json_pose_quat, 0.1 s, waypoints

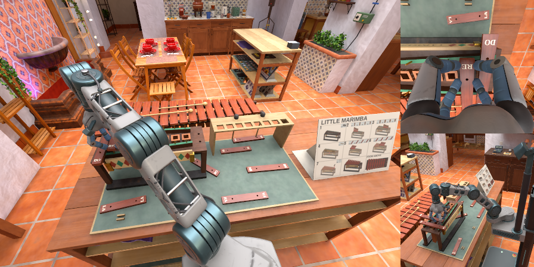R 520 429 260, 0 0 -100, 71 71 0, 44, tips 0 -32 156, 31 0 157, 0 31 157, -32 0 157. Base. Head -8 43. Camera 22 152 723, 73 -10 -68, -14 -99 0
{"arm": {"position": [0.520, 0.429, 0.260], "rotation": [0.001, 0.382, 0.924, 0.001], "gripper": 0.044, "thumb": [0.000, -0.032, 0.156], "index": [0.031, 0.000, 0.157], "middle": [0.000, 0.031, 0.157], "ring": [-0.032, 0.000, 0.157]}, "base": [0.000, 0.000, 0.000], "head": [-0.138, 0.749]}

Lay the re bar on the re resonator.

{"arm": {"position": [0.515, 0.429, 0.253], "rotation": [0.000, 0.385, 0.923, 0.000], "gripper": 0.029, "thumb": [0.000, -0.014, 0.149], "index": [0.002, 0.000, 0.143], "middle": [-0.002, 0.002, 0.142], "ring": [-0.002, 0.000, 0.143]}, "head": [-0.147, 0.747]}
